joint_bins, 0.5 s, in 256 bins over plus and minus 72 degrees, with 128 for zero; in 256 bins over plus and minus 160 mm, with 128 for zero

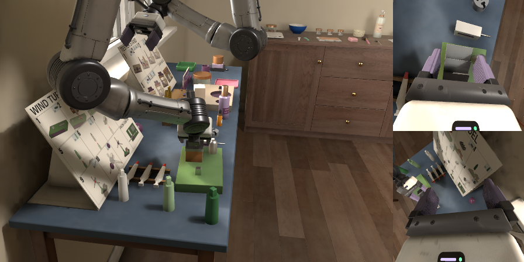R joints -19 2 4 132 53 -99 113, 281 -134 333, 13 75 -65, 99 -17 0, 94. L joints 19 18 -124 94 -42 -47 -103, 36 -41 91, 24 -67 -71, -94 -34 0, 68. Torso joints 733. Base. Camera -333 881 581, 33 -84 -43, -92 -38 3

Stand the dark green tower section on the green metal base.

128 128 128 128 128 128 128 255 126 135 136 143 139 128 138 184 128 128 128 128
